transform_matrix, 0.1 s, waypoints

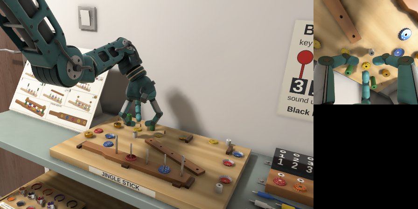R 548 -17 61, 0 0 -100, -17 98 0, 36, tips 0 -27 136, 23 13 136, -23 13 137. Base. Camera -133 -460 414, 82 46 -33, 50 -86 5
matrix: -0.985 -0.173 -0.002 0.548 -0.173 0.985 -0.004 -0.017 0.002 -0.003 -1.000 0.061; gripper: 0.036; thumb: 0.000 -0.027 0.136; index: 0.023 0.013 0.136; middle: -0.023 0.013 0.137
base: 0.000 0.000 0.000

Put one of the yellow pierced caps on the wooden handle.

matrix: -0.983 -0.185 0.001 0.561 -0.185 0.983 -0.001 -0.004 0.000 -0.001 -1.000 0.057; gripper: 0.035; thumb: 0.000 -0.026 0.137
